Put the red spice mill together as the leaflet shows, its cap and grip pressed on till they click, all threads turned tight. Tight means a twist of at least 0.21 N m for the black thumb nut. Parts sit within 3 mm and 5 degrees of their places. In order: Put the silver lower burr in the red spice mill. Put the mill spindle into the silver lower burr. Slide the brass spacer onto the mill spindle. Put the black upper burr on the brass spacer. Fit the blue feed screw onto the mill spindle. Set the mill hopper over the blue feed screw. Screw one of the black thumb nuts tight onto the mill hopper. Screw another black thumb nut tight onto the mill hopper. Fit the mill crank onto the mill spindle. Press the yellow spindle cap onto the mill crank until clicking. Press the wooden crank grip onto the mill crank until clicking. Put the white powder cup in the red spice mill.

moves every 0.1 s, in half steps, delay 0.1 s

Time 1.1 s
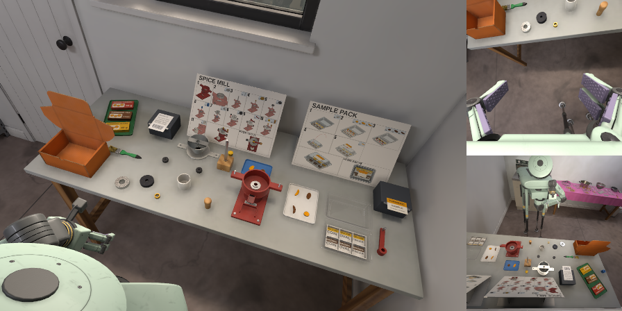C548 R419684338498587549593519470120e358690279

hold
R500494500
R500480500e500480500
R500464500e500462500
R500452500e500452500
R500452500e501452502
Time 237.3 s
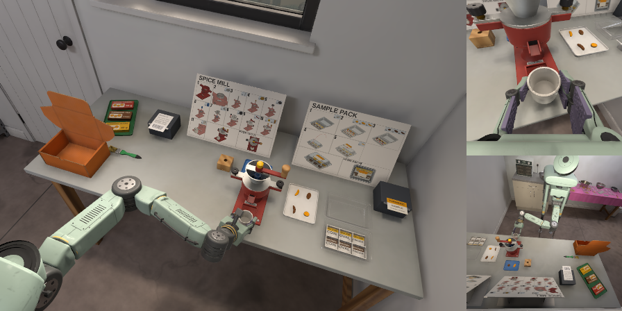C548 R531733381543558570585500448052e430709386

R507518528
R511522536
R511518536
R509512532
R507506528
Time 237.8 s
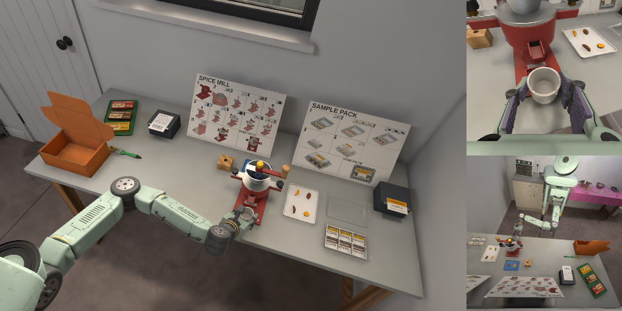C548 R533738388542558570585501448052e427710387

R507502528
R507502525
R506504521
R505506515
R503504508
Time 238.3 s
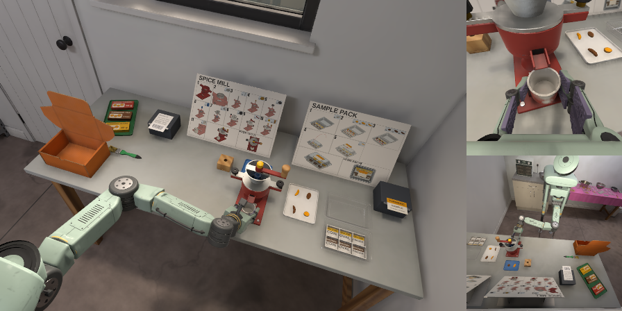C548 R535739394543558570585500448052e426710387

hold
hold
R500500500501500501500
hold
R500500500500500500516
hold
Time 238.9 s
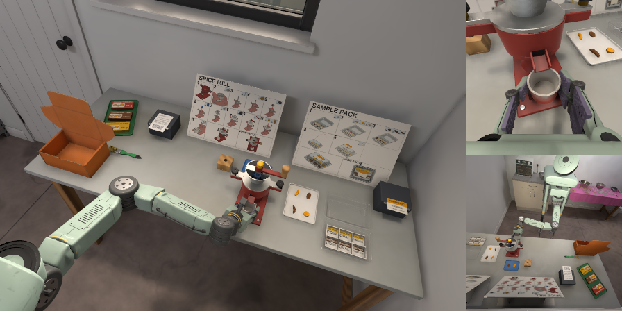C548 R535739395542557570585501448052e426711387

hold
hold
hold
hold
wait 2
R492492485
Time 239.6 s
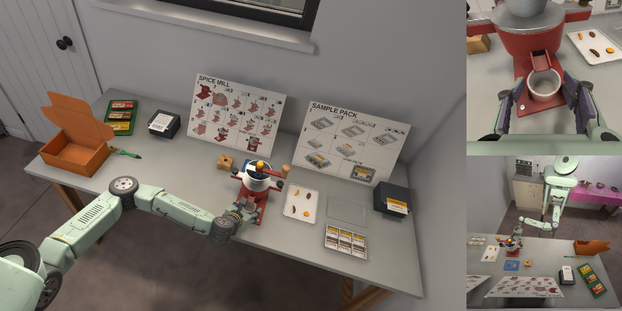C548 R535739395542557570585501448068e426711387

R484484467
R476476449
R472470438
R473456436
R479440442500500500540
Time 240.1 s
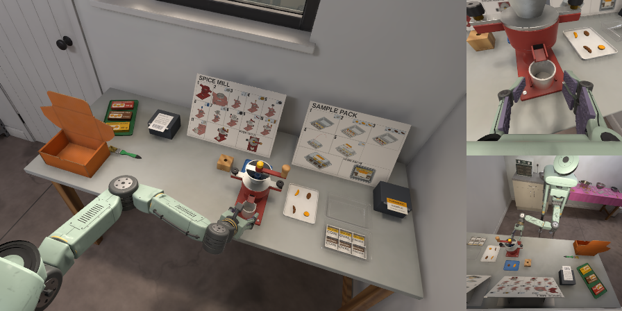C548 R530734384543557570585501447068e427709387

R490420454
R499408462e531448492
R501410472e531434492
R503416473e521420494
R502434480e511418496
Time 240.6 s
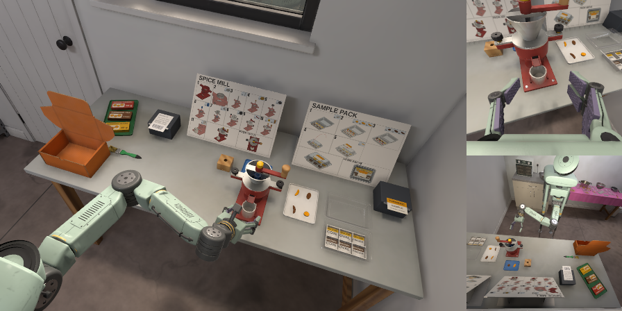C548 R528713373543557570585501447095e434695386

R502452486e505430497
R501480493e501464499
R501492499499500499500
hold
hold
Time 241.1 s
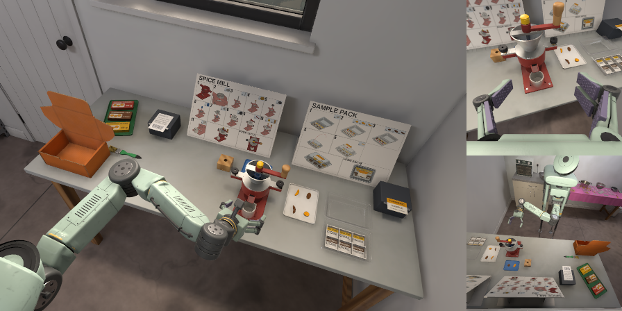C548 R529704371543557570585500447108e434686386

hold
hold
hold
hold
hold
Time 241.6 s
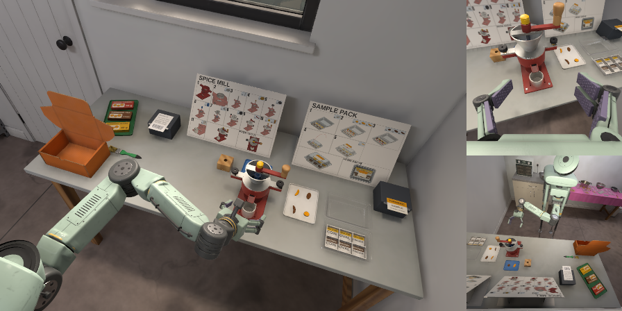C548 R529704371543557570585500447108e434686386

hold
hold
hold
hold
hold
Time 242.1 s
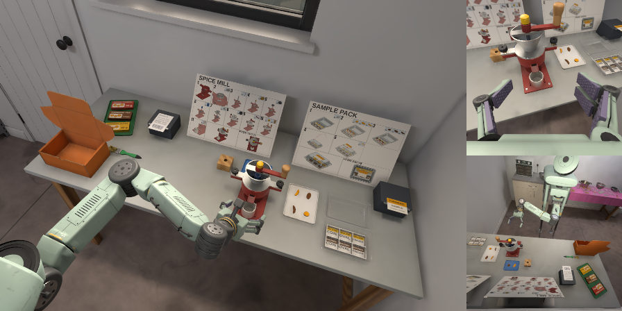C548 R529704371543557570585500447108e434686386

done
